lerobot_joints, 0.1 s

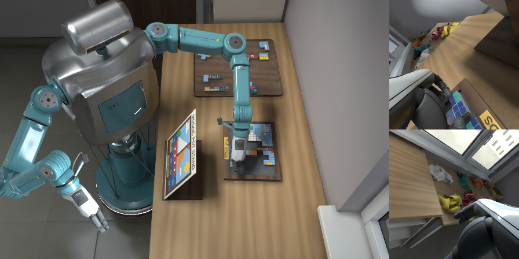R joints 48 56 -13 125 56 -102 36, 474 -329 230, 0 0 -100, 100 0 0, 96, tips 15 -12 123, 21 106 124, 4 106 125. L joints 88 51 -102 91 85 -34 -3, 559 225 36, 0 0 -100, -73 68 0, 25, tips 16 -19 107, 16 -74 107, 6 -45 63. Torso joints 288. Base. Camera 1015 -354 1299, -45 36 -82, 65 76 -2
{"right_j1.pos": 47.7, "right_j2.pos": 55.7, "right_j3.pos": -12.9, "right_j4.pos": 124.5, "right_j5.pos": 56.3, "right_j6.pos": -101.7, "right_j7.pos": 35.7, "right_grip.pos": 100, "right_thumb_x.pos": 15.0, "right_thumb_y.pos": -12.0, "right_thumb_z.pos": 123.1, "right_index_x.pos": 21.2, "right_index_y.pos": 105.6, "right_index_z.pos": 124.3, "right_middle_x.pos": 4.0, "right_middle_y.pos": 106.3, "right_middle_z.pos": 125.3, "left_j1.pos": 88.4, "left_j2.pos": 51.4, "left_j3.pos": -101.8, "left_j4.pos": 90.9, "left_j5.pos": 85.0, "left_j6.pos": -33.8, "left_j7.pos": -2.9, "left_grip.pos": 26, "left_thumb_x.pos": 16.4, "left_thumb_y.pos": -19.4, "left_thumb_z.pos": 106.7, "left_index_x.pos": 16.4, "left_index_y.pos": -74.4, "left_index_z.pos": 107.5, "left_middle_x.pos": 6.4, "left_middle_y.pos": -44.7, "left_middle_z.pos": 63.0, "t1.pos": 288.3, "forward.pos": 0.0, "left.pos": 0.0, "turn_left.pos": 0.0}

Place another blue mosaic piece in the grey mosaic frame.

{"right_j1.pos": 47.7, "right_j2.pos": 55.7, "right_j3.pos": -12.9, "right_j4.pos": 124.5, "right_j5.pos": 56.3, "right_j6.pos": -101.7, "right_j7.pos": 35.7, "right_grip.pos": 100, "right_thumb_x.pos": 15.0, "right_thumb_y.pos": -12.0, "right_thumb_z.pos": 123.1, "right_index_x.pos": 21.2, "right_index_y.pos": 105.6, "right_index_z.pos": 124.3, "right_middle_x.pos": 4.0, "right_middle_y.pos": 106.3, "right_middle_z.pos": 125.3, "left_j1.pos": 88.2, "left_j2.pos": 51.3, "left_j3.pos": -101.7, "left_j4.pos": 90.5, "left_j5.pos": 85.6, "left_j6.pos": -33.9, "left_j7.pos": -3.3, "left_grip.pos": 10, "left_thumb_x.pos": 17.4, "left_thumb_y.pos": -29.2, "left_thumb_z.pos": 104.6, "left_index_x.pos": 18.1, "left_index_y.pos": -64.8, "left_index_z.pos": 104.6, "left_middle_x.pos": 6.4, "left_middle_y.pos": -44.8, "left_middle_z.pos": 63.0, "t1.pos": 288.3, "forward.pos": -0.1, "left.pos": 0.0, "turn_left.pos": 0.0}
